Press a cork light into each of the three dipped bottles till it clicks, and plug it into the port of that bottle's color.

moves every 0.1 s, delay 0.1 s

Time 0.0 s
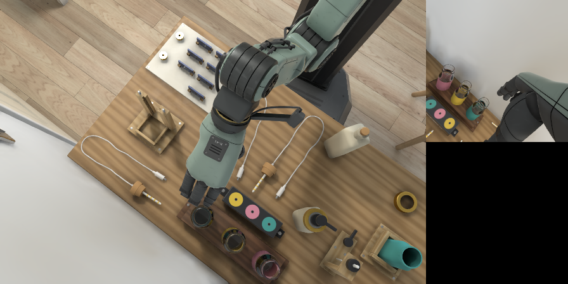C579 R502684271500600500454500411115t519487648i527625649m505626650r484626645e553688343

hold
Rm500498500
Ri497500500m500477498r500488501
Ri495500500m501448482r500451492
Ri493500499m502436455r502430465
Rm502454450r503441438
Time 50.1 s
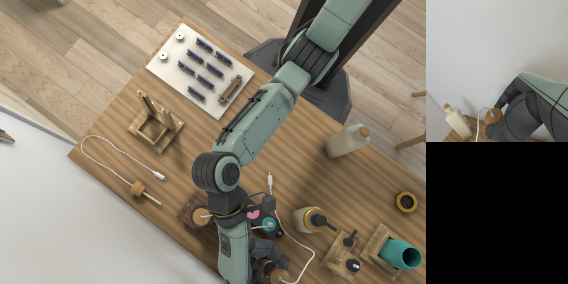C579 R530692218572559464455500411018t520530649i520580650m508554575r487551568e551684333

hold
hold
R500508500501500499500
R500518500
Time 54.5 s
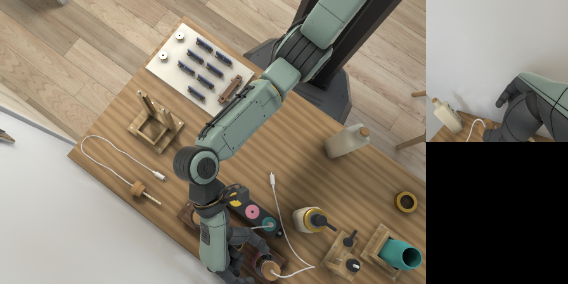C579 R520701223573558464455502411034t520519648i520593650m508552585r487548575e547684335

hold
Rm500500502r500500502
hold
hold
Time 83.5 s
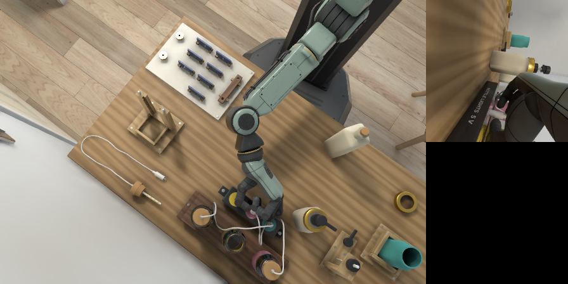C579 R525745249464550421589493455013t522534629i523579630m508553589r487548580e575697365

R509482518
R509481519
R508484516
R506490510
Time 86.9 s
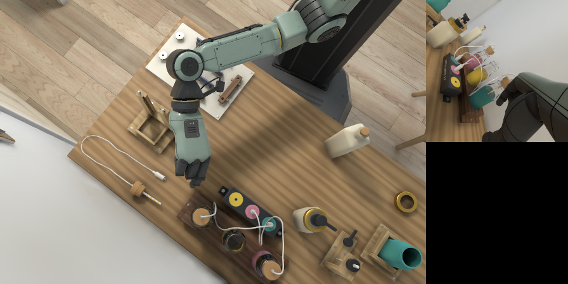C579 R480725277479587456524461411042t519515649i519598650m507553590r487549580e557694362

R468490501505512487500
R468491501505513488500
R469491501505513488500
R469492500505513488500
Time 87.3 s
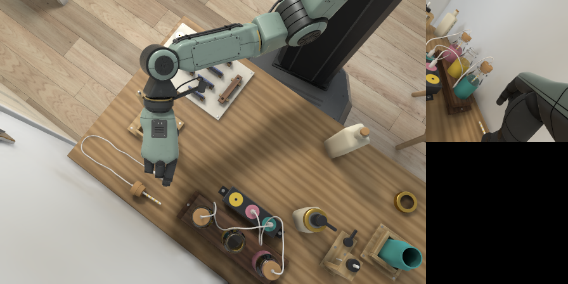C579 R468722279489593465502465406043t520514649i519599650m508553590r487548580e547690359

R470495499505513488500
R471500497505513488500
R473504495505513488500
R477512493505513488500
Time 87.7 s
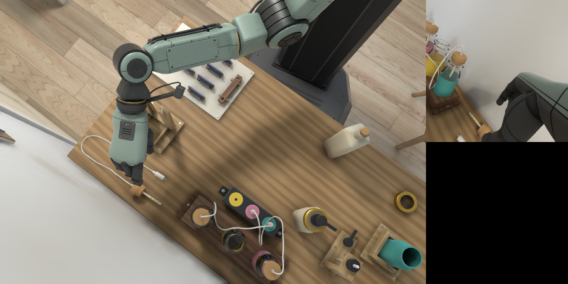C579 R453720278504596474474476407043t520514649i519599650m508553590r487548580e532682353

R480519491504513489500
R485526489504513490500
R490529489504511491500
R494525492503508493500
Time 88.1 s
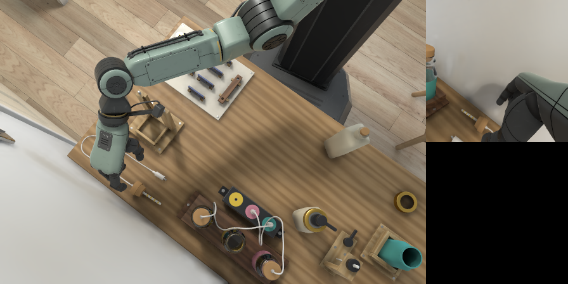C579 R446728275516596478455487412043t520514649i519599650m508553590r487548580e526677350

R497518494502506496500
R499510497
hold
hold
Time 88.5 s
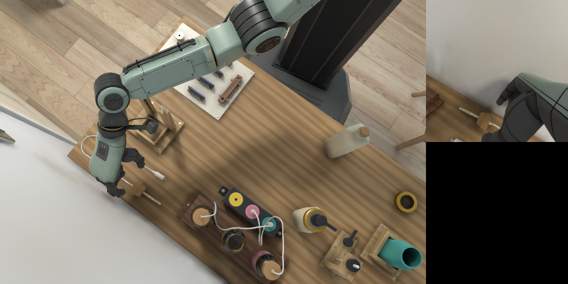C579 R444736272522595479447494416043t520514649i519599650m508553590r487548580e522674347

R502507497
R503515493
R503520493
R502521494
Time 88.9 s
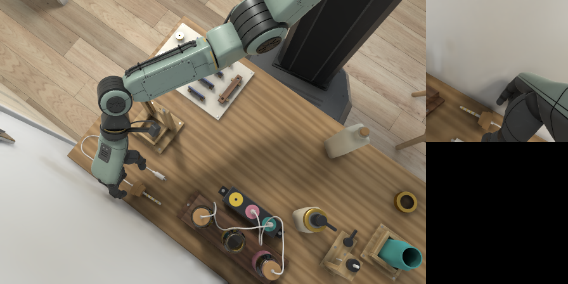C579 R445741271521595479447493416043t520514649i519599650m508553590r487548580e522673345

R501519496
R500515498
R501514500
R501511500
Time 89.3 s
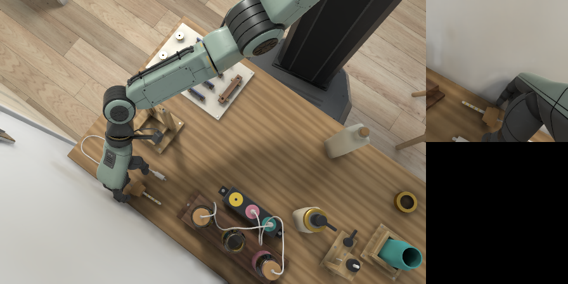C579 R446749269521595479447493416043t520513649i519599650m508553590r487548580e519670344

R500506500
hold
hold
hold
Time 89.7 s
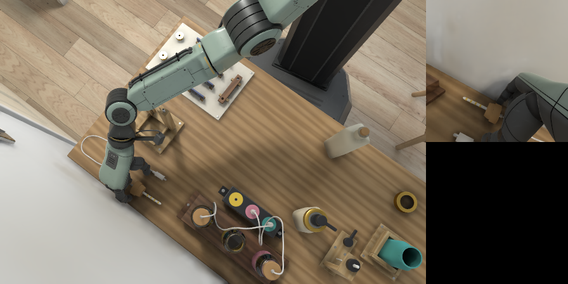C579 R446751269521595479447493416043t520513649i519599650m508553590r487548580e519670343

Rt500502500i500498500
R500500499t500505500i500495500
Rt500505500
R499500499t500505500i500495500
Rt500504500i500495500
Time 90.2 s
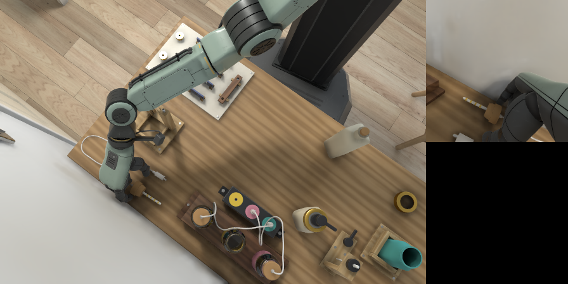C579 R446751269521595479447493416037t520517649i519595650m508553590r487548580e518670343

Rt500504500i500495500
Rt500504500i500495500
Rt500504500i500495500
Rt500504500i500495500
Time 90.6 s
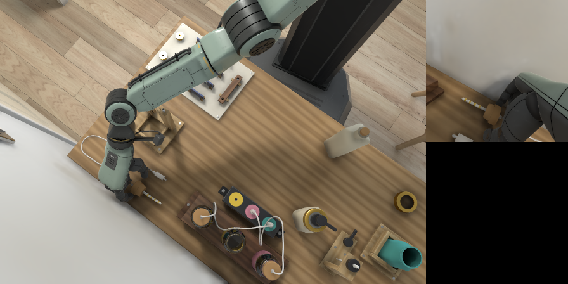C579 R445751269521595479447493416030t520522649i520590650m508553590r487548580e518669343

Rt500504500i500495500
Rt500504500i500495500
Rt500504500i500495500
Rt500505500i501495500
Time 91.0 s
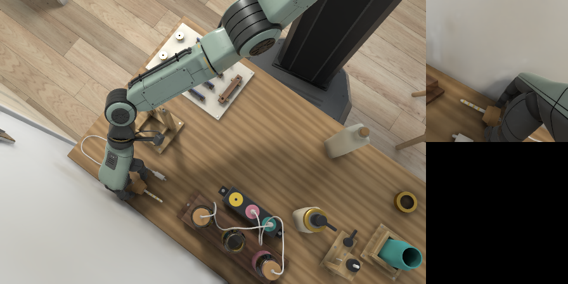C579 R445751269521595479447493416023t520527649i520584650m508553590r487548580e518669343

Rt500501500i500498500
Rt501515496i502484496m500500498r500500498
Rt503531490i505469489m500499496r500500496
Rt504542484i507459482
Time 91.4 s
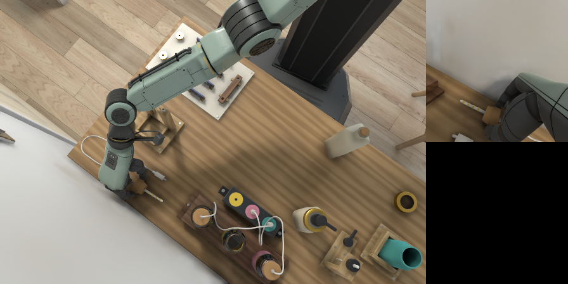C579 R445751269521595479447493416018t520530648i520581650m508553588r487549578e518669343

Rt504540485m500500496r500500496
R500500499t504541484i506459482m500500496r500500497
R499500498t505541484m500500496r500500497
R499499498t506540484m500500496r500501497
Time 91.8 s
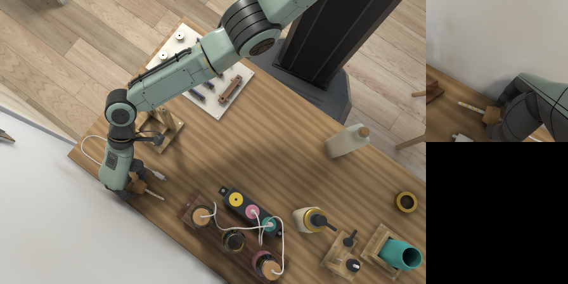C579 R445751269521595479447493416016t518531648i522581650m508552583r487549574e518669343

hold
Rt507540484m501500496r500501497
hold
Rt507540484m500501497r500501497
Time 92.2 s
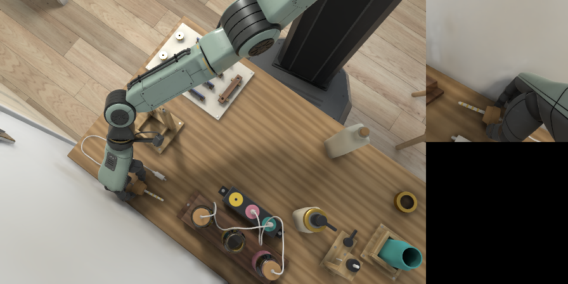C579 R445751268521595479447493416016t519531648i522581650m508552579r487550571e517668342

hold
hold
R500493500t507540484m500501499r500501499
R501484501
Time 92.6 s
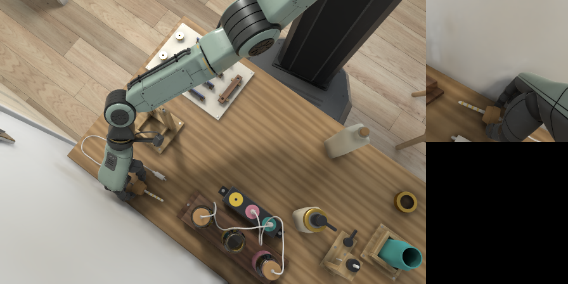C579 R445750268521595479447493416017t519531648i522581650m508554576r487551568e518669343

R502478501
R503473501
R504465502
R506459503
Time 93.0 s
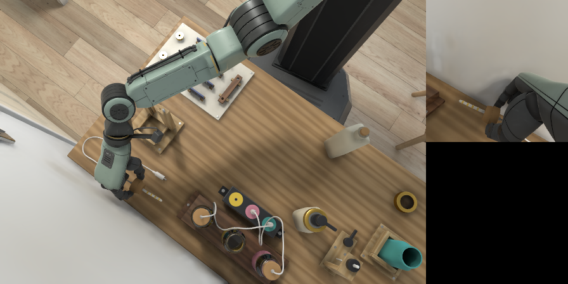C579 R446738269520596479447493416017t520531648i522581650m508554576r487551568e524674345

R509454504
R511450504
R512449504
R512449504
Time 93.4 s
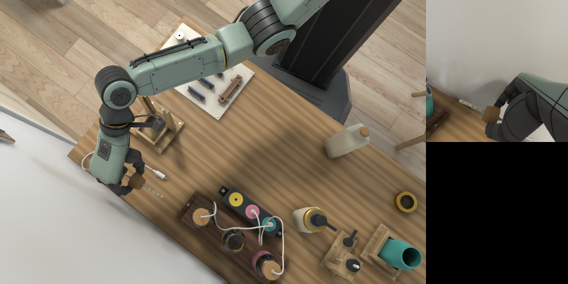C579 R450719271520596479446493416017t520531648i522581650m508554576r487551568e527678347

R514449504501499501500
R515449504502499503500
R517450503504499507500
R519451502506499511500
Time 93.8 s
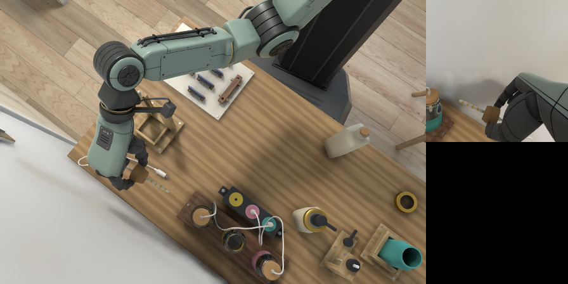C579 R457694273514597482447492415017t520531648i522581650m508554576r487551568e530679346

R521454501508499514500
R520458501509500515500
R519462501508500516500
R520465500508499516500
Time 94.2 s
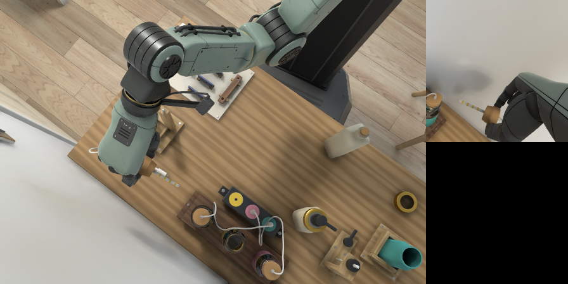C579 R465675274490599493449489415017t521531648i522581650m508554576r487551568e534680341

R520468500509499516500t507540484
R520469499510499516500
R521471499509499516500
R521473499509499516500
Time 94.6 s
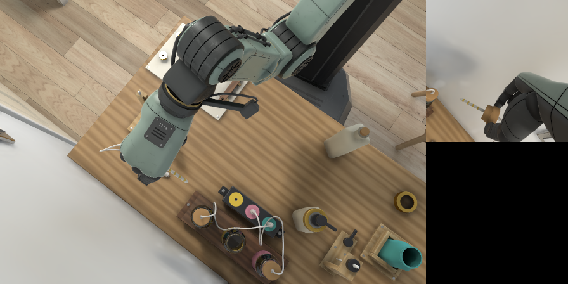C579 R472662275469595504452488413018t523531648i522581650m508554576r487551568e537679335

R522474499509500516500
R524475499509500516500
R525477499509500516500
R526477499509500517500
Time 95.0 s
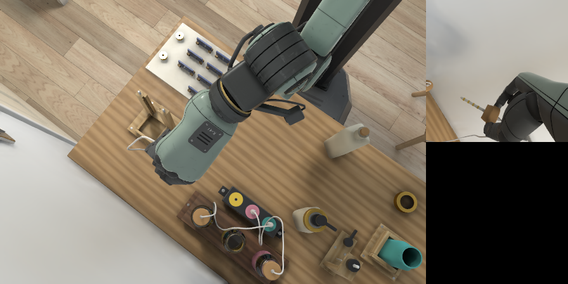C579 R482649275445581517455488411018t524531648i522581650m508554576r487551568e548680326

R527479500509500517500
R529481501509500516500
R532483501509500516500t502540484
R535485501509500517500
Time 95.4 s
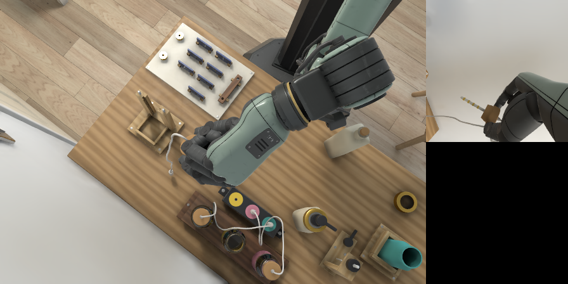C579 R495640276426562526458489410018t524531648i522581650m508554576r487551568e561682323

R539488503509500517500
R543491504509500516500
R546496505509500515500
R548501505508500515500
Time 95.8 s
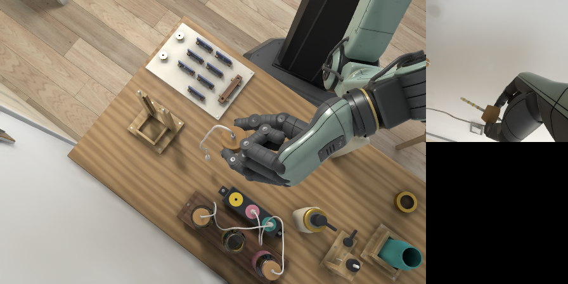C579 R510635278415542532461490408017t523531648i522581650m508554576r487551568e573685325

R550506505506500511500
R551510505503500506500
R549516503
R547522500501501500500
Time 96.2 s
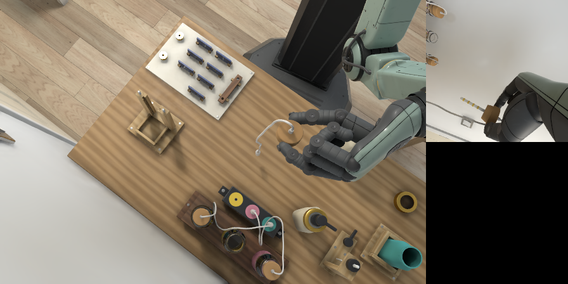C579 R535638280410527534463491408017t523531648i522581650m508554576r487551568e588691338

R540529492501500499500
R530536484501497499500
R513540477500493499500
R496541471500490499500
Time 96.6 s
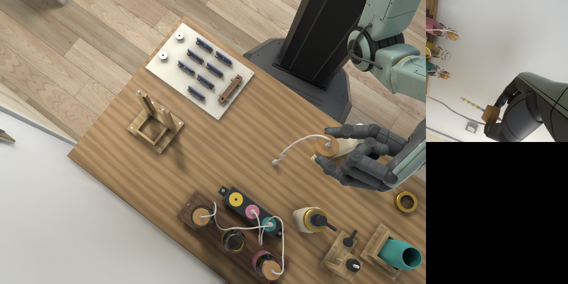C579 R548650275409526531466492406017t523531648i522581650m508554576r487551568e591693344

R483538469500487499500
R476534468500485499500
R472530468500483499500
R470528469500482499500
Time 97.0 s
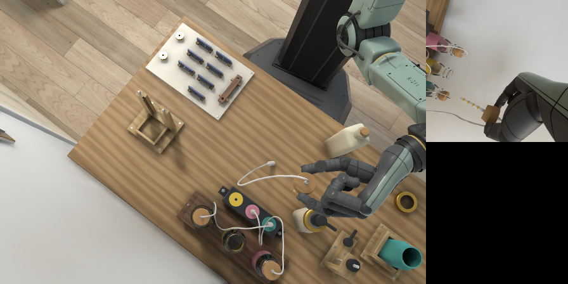C579 R540666261404526513484493402017t523531648i522581650m508554576r487551568e586695353

R469525469499483499500
R467523469499483499500
R465522468500484499500
R465522468500485500500
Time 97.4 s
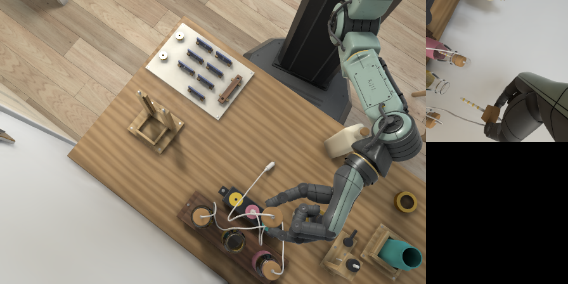C579 R526676246404527490509493401017t523531648i522581650m508554576r487551568e582696359

R470524471499488500500
R476528477499491499500t502540484
R484526486499494499500
R492521494
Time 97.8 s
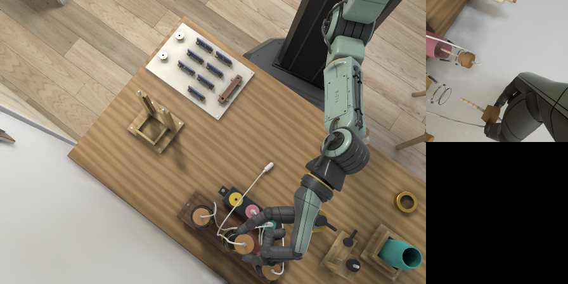C579 R514689234407526475524492403017t522531648i522581650m508554576r487551568e578696358

R497513498
R499505500
hold
hold
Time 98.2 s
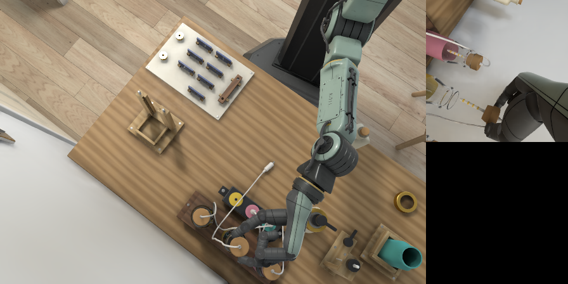C579 R514692233407527474525492404017t522531648i522581650m508554576r487551568e578696358

R499507499502498501500
R499515499505497502500
R499522500506497502500
R499526499506497502500
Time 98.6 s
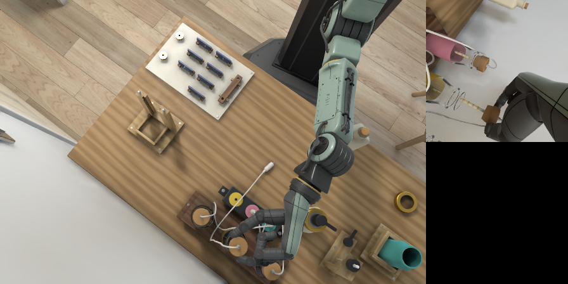C579 R513697233408526472528497404017t522531648i522581650m508554576r487551568e578696359

R499526499504498501500
R500523500
R500518501
R500514500
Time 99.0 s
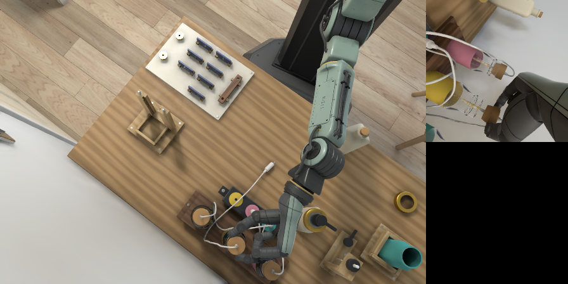C579 R513708233408526472530502405017t522531648i522581650m508554576r487551568e578696360

R500512500
R500510500
R500508500499499499500
R500507501498499499500
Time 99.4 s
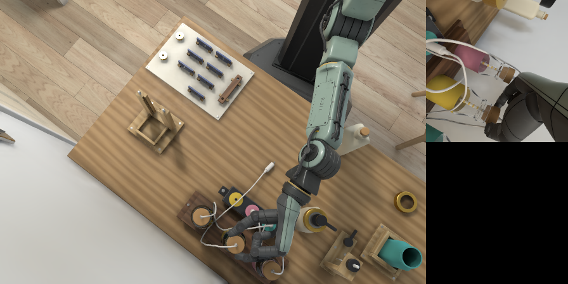C579 R513713233408527471531501405017t522531648i522581650m508554576r487551568e578697360

R500506501495500498500
R500508501492501497500
R499510500491500497500
R499512500492500497500
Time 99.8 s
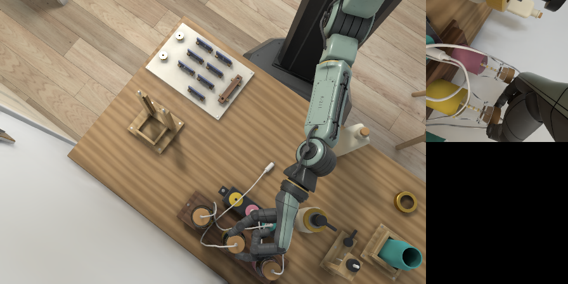C579 R513714233409526469530491405017t517531648i521581650m508554576r487551568e579697362

R499513499493500497500
R500515499493500496500t509540484
R499516499493500496500
R499517499494500497500
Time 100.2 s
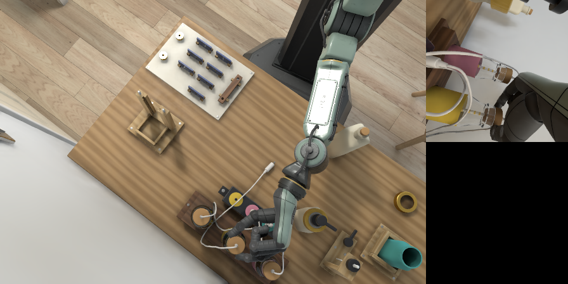C579 R513715232410525464530475408016t509533647i521582650m508554576r487551568e579697363

R499517499496500497500
R499514499501500499500
R499511500507500500500
R499508500509500501500
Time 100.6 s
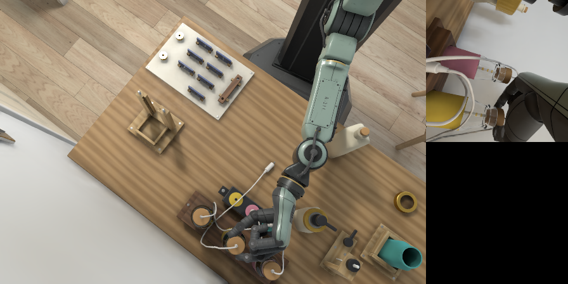C579 R513716232410525464529473408015t506533646i521582650m508554576r487551568e579697363

R499506500509500502500
R498505501509500502500
R498502501511501502500
R499499500513501503500
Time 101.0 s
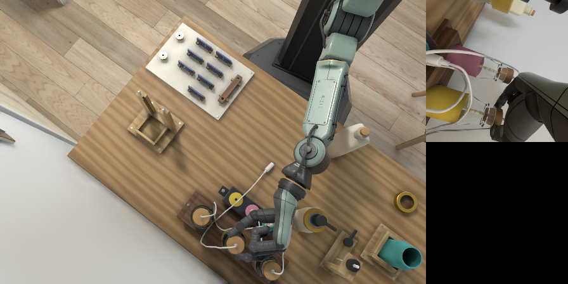C579 R513715233409526467530486406017t513532647i521581650m508554576r487551568e579697362

R500497499513500504500t509540485
R500495500510500503500
R500493500506500502500t504541484
R500493500503500501500
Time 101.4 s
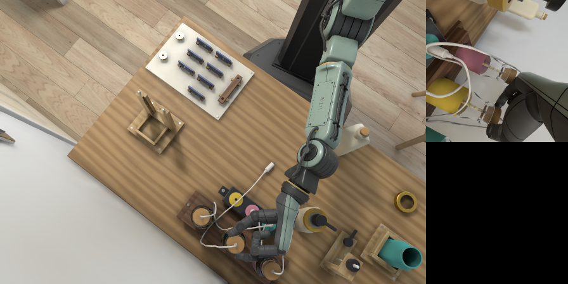C579 R513713233408527471530500405017t518531648i522581650m508554576r487551568e579697361

Rt501541484
hold
Rt500541484
R500501501
R500504501t499541484
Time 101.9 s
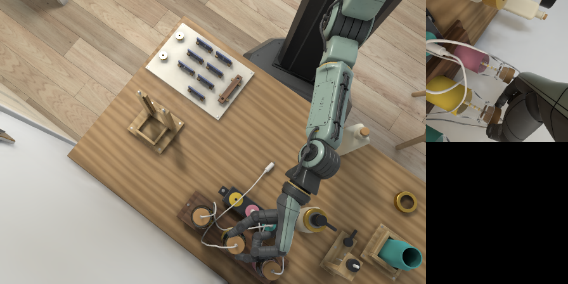C579 R513712233408527471530501405017t518531648i521581650m508554576r487551568e578697360

R500507501
R500506501t498540484
hold
hold
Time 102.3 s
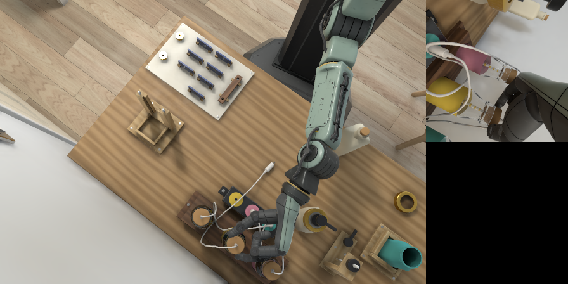C579 R513714232408526471530500405017t516531648i521582650m508554576r487551568e578697360

hold
Rt498521494i503477494
Rt501500500i500499500
Rt500499500i500501500
hold
Rt499500500
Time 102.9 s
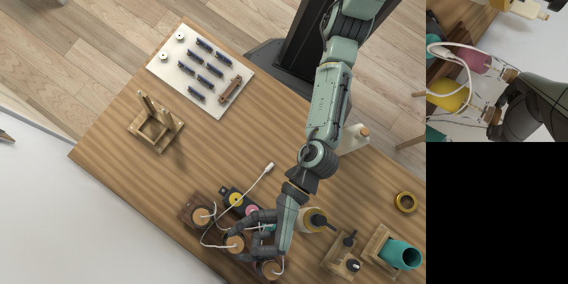C579 R513714233408526471530501405020t517529648i521584650m508554576r487551568e578697360

Rt499500500i500500499
Rt499496499i500504499m500500501r500500501
Rt501491500i499509500m500499506r500498505
Rt502489500i499511500m500498509r500499506
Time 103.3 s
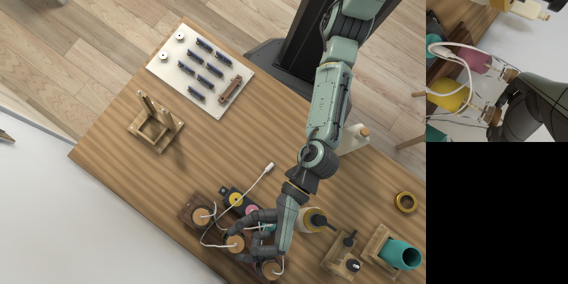C579 R513714233408527471530502405025t516526648i521586650m508554576r487551568e578697360

Rm500498509r500499506
Rt502497500i500503500m500500507r500499506
Ri500499500r500498505
Rm500501503r500499504
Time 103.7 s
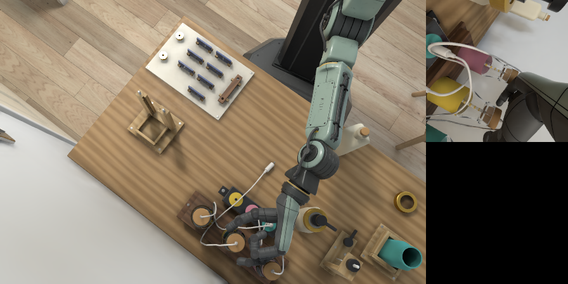C579 R513714233408527471530502405037t519517648i520596650m508552587r487549577e578697360

hold
R502497501m500500501
R507492502
R513486504
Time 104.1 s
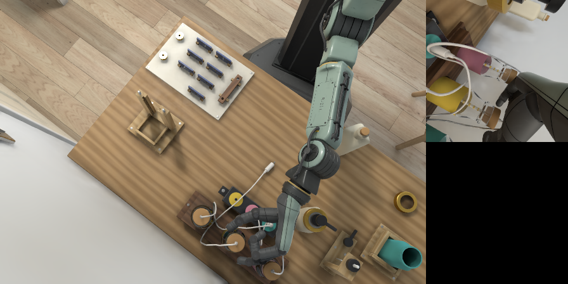C579 R514713233408527471530502405037t519518648i520594650m508553589r487549579e579697361

R517480505
R518477506
R518478506
R513485504
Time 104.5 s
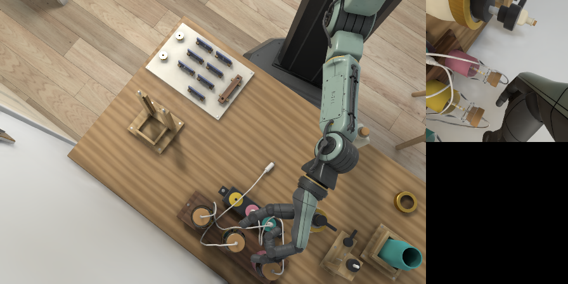C579 R522703236408527471530502405037t519518648i520594650m508553589r487549579e580697364

R505494502
R500499500
hold
hold
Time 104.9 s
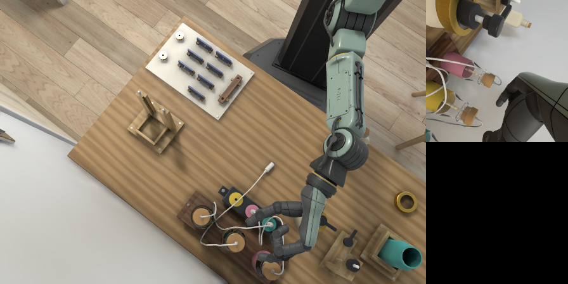C579 R524702236408527471530502405037t519518648i520594650m508553589r487549579e580697364

Rt500499501i500502501
Rt500493502i499509502
Rt500482502i500520501
Rt500475499i500525498
Rt500478497i501520497
hold
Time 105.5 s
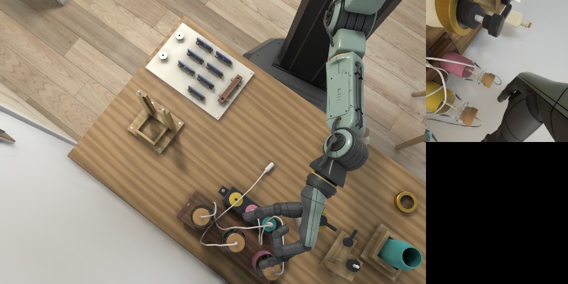C579 R524702236408527471530502405070t519496650i519619650m508553589r487549579e580697364

hold
hold
hold
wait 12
R503496501501500498500t500505501i499499500
